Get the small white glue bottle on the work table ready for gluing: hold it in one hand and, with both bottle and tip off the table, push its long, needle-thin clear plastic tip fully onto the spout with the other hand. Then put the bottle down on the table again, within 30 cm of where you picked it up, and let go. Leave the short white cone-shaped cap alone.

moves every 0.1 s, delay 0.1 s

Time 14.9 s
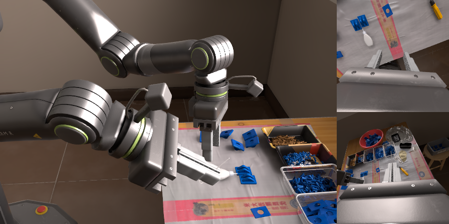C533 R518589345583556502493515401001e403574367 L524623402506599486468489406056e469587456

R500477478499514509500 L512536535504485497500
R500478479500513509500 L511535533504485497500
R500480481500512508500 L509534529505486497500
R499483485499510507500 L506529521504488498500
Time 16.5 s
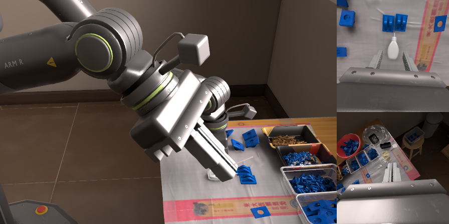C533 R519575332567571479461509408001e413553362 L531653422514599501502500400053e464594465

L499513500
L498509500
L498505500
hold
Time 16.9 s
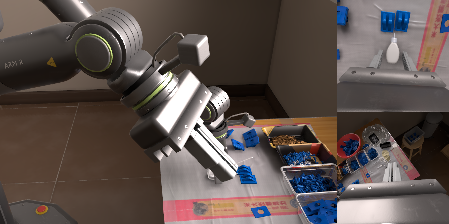C533 R519575332567571479461509408001e413553362 L532658421514599501503500400050e464593463

L499499500
L499498500499500500497
hold
L499499500500500500500
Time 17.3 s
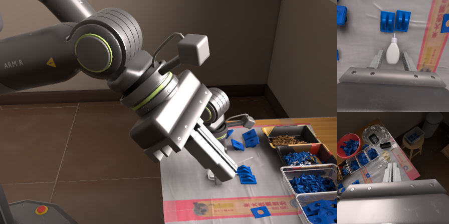C533 R519575332567571479461509408001e413553362 L532659421514599500503500400050e464593463

hold
L498498500500500500497
hold
L498498501500500500497
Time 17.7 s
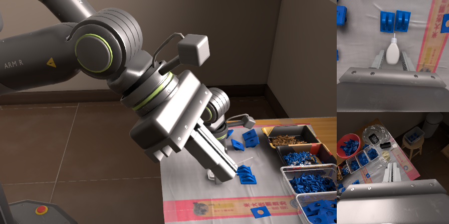C533 R519575332567571479461509408001e413553362 L532659421513599500503500400044e464593463

hold
L499499500500500500497
hold
L498498500500500499497
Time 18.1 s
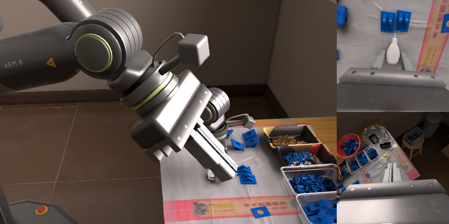C533 R519575332567571479461509408001e413553362 L532659421513599500503500400038e464593463

L498498500
L498499500500500500497
hold
L499499500500500500497
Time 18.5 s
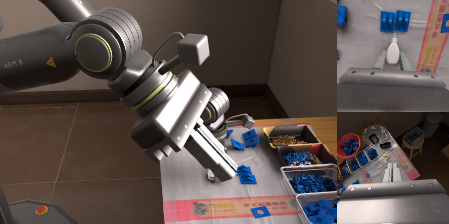C533 R519575332567571479461509408001e413553362 L532659421514599500503500400033e464593463

hold
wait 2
L499493500499501499500
L498486498497503498500
L496477493494505497500
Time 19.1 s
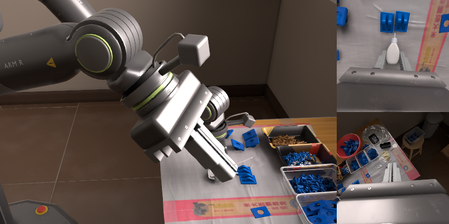C533 R519575332567571479461509408001e413553362 L532657421515599499502499400032e464594463

L494471487491507496500
L491468475488509494500
L486469465487510494500
L483469459487511494500
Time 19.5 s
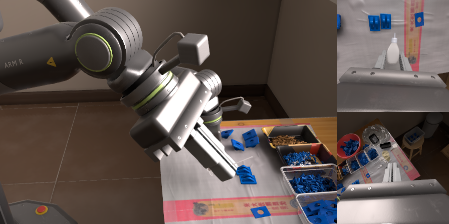C533 R519575332567571479462509408001e413553362 L529645413521596482490484402032e461597469

L483470458487511493500
L482470457486511493500
L482470457485511493500
L482470457486511494500
